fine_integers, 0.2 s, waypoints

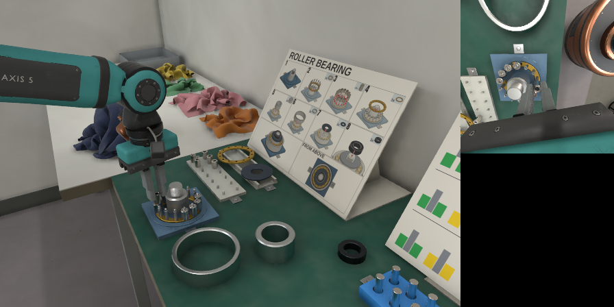R 598 -142 77, 0 0 -100, -97 23 0, 15. Camera 194 -679 486, 69 57 -45, 61 -79 -6
59841,-14155,7668,19455,-24661,23,1472

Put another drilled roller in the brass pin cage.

59832,-14228,5650,19569,-24589,56,871
